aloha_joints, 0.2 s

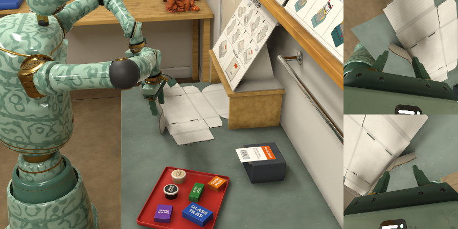R joints 116 33 -110 111 114 -78 128, 490 -102 101, 12 13 -98, -47 -86 -17, 63. L joints 124 47 -119 123 109 -76 148, 465 182 100, 16 -9 -98, 78 -60 18, 65. Torso joints 242. Base. Camera 337 -1616 933, 12 86 -50, 99 -15 -3
[2.160, 0.817, -2.072, 2.142, 1.911, -1.319, 2.575, 0.59, 2.033, 0.582, -1.915, 1.942, 1.994, -1.363, 2.227, 0.57, 0.242, 0.000, 0.000, 0.000]

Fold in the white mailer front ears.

[2.156, 0.818, -2.067, 2.140, 1.917, -1.325, 2.571, 0.59, 2.057, 0.594, -1.949, 1.961, 1.971, -1.333, 2.435, 0.57, 0.242, 0.000, 0.000, 0.000]
